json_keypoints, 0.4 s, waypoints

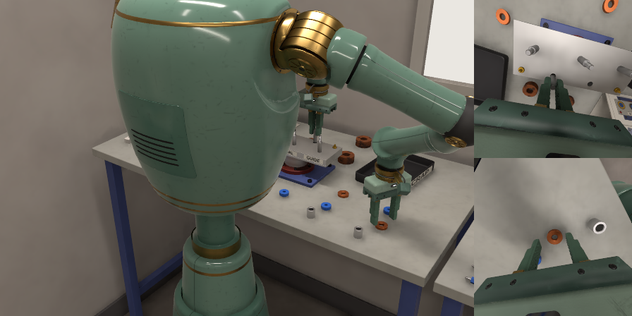R 300 -314 31, 0 0 -100, -87 49 0, 48. L 473 -9 133, 0 0 -100, 0 100 0, 11. Base. Camera -816 -722 798, 70 55 -46, 61 -79 -3
{"right": {"points": [299.7, -313.6, 150.6, 329.5, -330.9, 30.7, 270.2, -297.3, 30.5]}, "left": {"points": [472.1, -8.3, 252.9, 472.5, 6.6, 132.9, 472.5, -24.0, 133.0]}, "base": [0.0, 0.0, 0.000]}

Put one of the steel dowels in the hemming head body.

{"right": {"points": [299.6, -313.4, 150.7, 329.4, -330.8, 30.8, 270.1, -297.1, 30.6]}, "left": {"points": [471.9, -8.7, 244.5, 473.5, 1.8, 124.5, 470.7, -18.5, 124.5]}, "base": [0.2, -0.3, 0.000]}
